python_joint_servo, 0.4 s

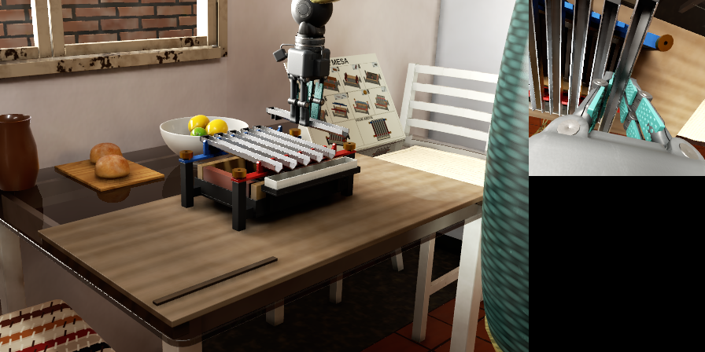R joints 140 22 4 98 -30 -42 18, 772 -374 216, 4 -1 -100, -13 -99 0, 22. Torso joints 626. Base. Camera -76 756 515, 62 -73 -30, -76 -65 2
arm.servo_j([2.444, 0.391, 0.074, 1.719, -0.532, -0.734, 0.322])
arm.gripper.move(0.022)
torso.move(0.626)
base.move(0.000, 0.000, 0.000)

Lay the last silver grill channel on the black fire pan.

arm.servo_j([2.428, 0.393, 0.075, 1.719, -0.532, -0.713, 0.322])
arm.gripper.move(0.000)
